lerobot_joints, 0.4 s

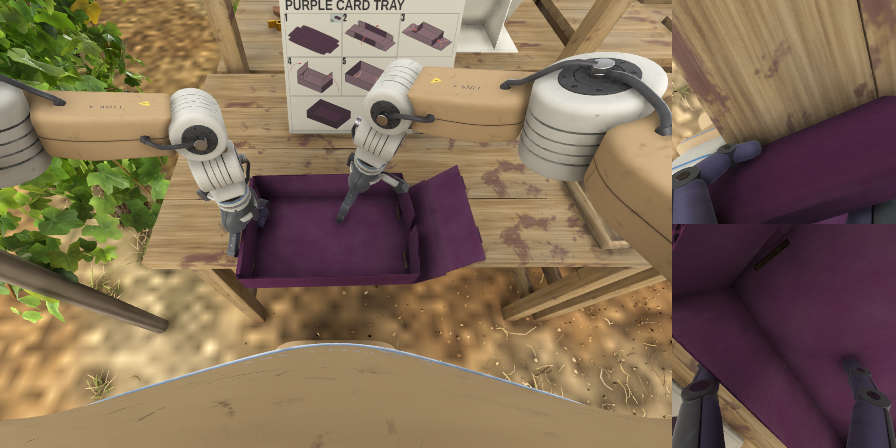R joints 82 -4 -106 57 -61 -8 4, 482 -49 27, 22 9 -97, -83 54 -14, 126, tips 0 -75 147, 0 75 146. L joints 80 19 -106 87 -70 -9 -43, 379 180 3, 0 0 -100, 93 -36 0, 43, tips 0 29 129, 0 -30 129. Torso joints 546. Base. Head 0 60. Camera 83 1 579, 50 0 -87, 0 -100 0
{"right_j1.pos": 81.7, "right_j2.pos": -3.7, "right_j3.pos": -106.3, "right_j4.pos": 57.2, "right_j5.pos": -61.4, "right_j6.pos": -8.4, "right_j7.pos": 3.5, "right_grip.pos": 100, "right_thumb_x.pos": 0.0, "right_thumb_y.pos": -75.0, "right_thumb_z.pos": 146.5, "right_index_x.pos": 0.0, "right_index_y.pos": 74.6, "right_index_z.pos": 146.3, "left_j1.pos": 80.2, "left_j2.pos": 19.0, "left_j3.pos": -106.0, "left_j4.pos": 86.8, "left_j5.pos": -70.1, "left_j6.pos": -8.8, "left_j7.pos": -43.2, "left_grip.pos": 34, "left_thumb_x.pos": 0.0, "left_thumb_y.pos": 29.2, "left_thumb_z.pos": 129.0, "left_index_x.pos": 0.0, "left_index_y.pos": -30.1, "left_index_z.pos": 129.1, "t1.pos": 546.4, "forward.pos": 0.0, "left.pos": 0.0, "turn_left.pos": 0.0, "pan.pos": 0.0, "tilt.pos": 60.1}

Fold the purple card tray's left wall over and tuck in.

{"right_j1.pos": 80.6, "right_j2.pos": -4.6, "right_j3.pos": -107.8, "right_j4.pos": 58.1, "right_j5.pos": -60.7, "right_j6.pos": -12.4, "right_j7.pos": 5.1, "right_grip.pos": 94, "right_thumb_x.pos": 0.0, "right_thumb_y.pos": -74.9, "right_thumb_z.pos": 146.6, "right_index_x.pos": 0.0, "right_index_y.pos": 64.5, "right_index_z.pos": 150.4, "left_j1.pos": 89.8, "left_j2.pos": 20.0, "left_j3.pos": -107.7, "left_j4.pos": 95.1, "left_j5.pos": -72.0, "left_j6.pos": -2.4, "left_j7.pos": -46.5, "left_grip.pos": 38, "left_thumb_x.pos": 0.0, "left_thumb_y.pos": 31.7, "left_thumb_z.pos": 130.0, "left_index_x.pos": 0.0, "left_index_y.pos": -31.7, "left_index_z.pos": 130.7, "t1.pos": 547.2, "forward.pos": 0.0, "left.pos": 0.0, "turn_left.pos": 0.0, "pan.pos": -0.1, "tilt.pos": 60.1}
